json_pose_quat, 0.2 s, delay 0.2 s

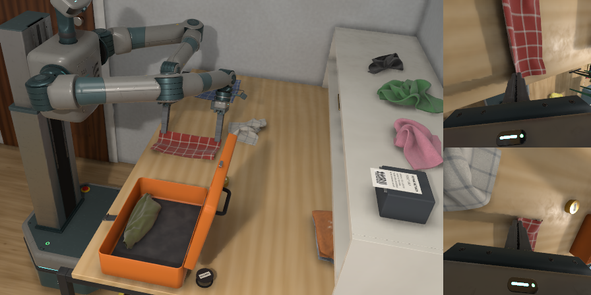R 645 66 39, 0 -38 -93, 0 -93 38, 2. L 409 65 39, 0 -38 -92, 0 -92 38, 2. Base. Camera 884 -1458 1068, -12 81 -57, 98 19 6
{"right": {"position": [0.645, 0.066, 0.039], "rotation": [0.193, 0.981, 0.001, 0.000], "gripper": 0.002}, "left": {"position": [0.409, 0.065, 0.039], "rotation": [0.194, 0.981, 0.002, 0.000], "gripper": 0.002}, "base": [0.000, 0.000, 0.000]}

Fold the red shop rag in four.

{"right": {"position": [0.645, 0.081, 0.026], "rotation": [0.221, 0.975, -0.001, 0.005], "gripper": 0.000}, "left": {"position": [0.409, 0.080, 0.026], "rotation": [0.221, 0.975, 0.001, 0.003], "gripper": 0.001}}
